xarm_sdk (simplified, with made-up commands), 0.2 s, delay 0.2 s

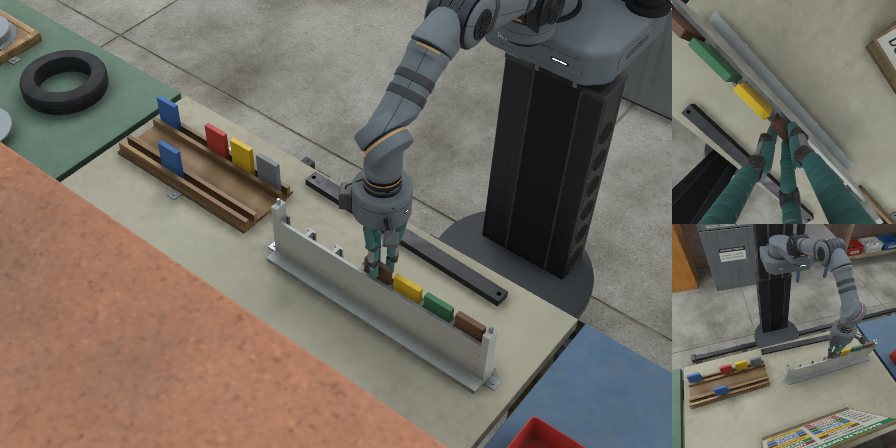R 685 83 926, 1 0 -100, 100 1 1, 19. Base. Camera 1602 787 2254, -52 -45 -73, -65 76 -2
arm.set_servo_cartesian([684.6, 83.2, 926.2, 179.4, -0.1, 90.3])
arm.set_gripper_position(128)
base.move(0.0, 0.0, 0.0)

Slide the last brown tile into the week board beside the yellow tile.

arm.set_servo_cartesian([684.3, 83.6, 921.7, 179.5, -0.1, 90.3])
arm.set_gripper_position(89)
